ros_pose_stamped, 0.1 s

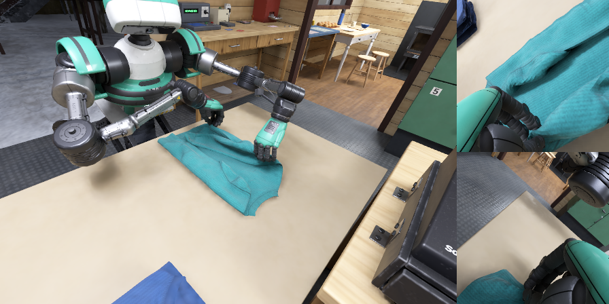R 341 129 857, 1 16 -99, -6 99 16, 0, tips 16 45 122, 18 59 126, 4 54 124, -13 50 122, -27 53 109. L 611 124 860, 0 19 -98, -8 98 19, 0, tips 18 -45 122, 23 -58 127, 3 -52 124, -13 -49 122, -28 -51 109. Base. Camera 924 -430 1331, -51 61 -61, 71 69 9
right_pose: {position: {x: 0.3406, y: 0.1289, z: 0.8568}, orientation: {x: -0.032, y: 0.996, z: 0.078, w: 0.006}}
right_gripper: {position: 0.0000}
right_thumb: {thumb_x: 0.0156, thumb_y: 0.0453, thumb_z: 0.1219}
right_index: {index_x: 0.0179, index_y: 0.0586, index_z: 0.1258}
right_middle: {middle_x: 0.0040, middle_y: 0.0540, middle_z: 0.1244}
right_ring: {ring_x: -0.0126, ring_y: 0.0505, ring_z: 0.1219}
right_little: {little_x: -0.0273, little_y: 0.0529, little_z: 0.1092}
left_pose: {position: {x: 0.6111, y: 0.1236, z: 0.8595}, orientation: {x: -0.040, y: 0.994, z: 0.097, w: 0.002}}
left_gripper: {position: 0.0000}
left_thumb: {thumb_x: 0.0181, thumb_y: -0.0452, thumb_z: 0.1219}
left_index: {index_x: 0.0230, index_y: -0.0585, index_z: 0.1266}
left_middle: {middle_x: 0.0033, middle_y: -0.0523, middle_z: 0.1240}
left_ring: {ring_x: -0.0126, ring_y: -0.0487, ring_z: 0.1216}
left_little: {little_x: -0.0280, little_y: -0.0509, little_z: 0.1093}
base: {forward: 0.0000, left: 0.0000, turn_left: 0.000}

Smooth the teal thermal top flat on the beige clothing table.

right_pose: {position: {x: 0.3390, y: 0.1232, z: 0.8605}, orientation: {x: -0.030, y: 0.995, z: 0.096, w: 0.003}}
right_thumb: {thumb_x: 0.0198, thumb_y: 0.0729, thumb_z: 0.1063}
right_index: {index_x: 0.0198, index_y: 0.0367, index_z: 0.1167}
right_middle: {middle_x: 0.0045, middle_y: 0.0471, middle_z: 0.1209}
right_ring: {ring_x: -0.0126, ring_y: 0.0504, ring_z: 0.1220}
right_little: {little_x: -0.0272, little_y: 0.0529, little_z: 0.1092}
left_pose: {position: {x: 0.6130, y: 0.1140, z: 0.8648}, orientation: {x: -0.034, y: 0.991, z: 0.127, w: 0.006}}
left_thumb: {thumb_x: 0.0197, thumb_y: -0.0718, thumb_z: 0.1070}
left_index: {index_x: 0.0198, index_y: -0.0348, index_z: 0.1163}
left_middle: {middle_x: 0.0043, middle_y: -0.0448, middle_z: 0.1201}
left_ring: {ring_x: -0.0126, ring_y: -0.0485, ring_z: 0.1216}
left_little: {little_x: -0.0279, little_y: -0.0513, little_z: 0.1093}
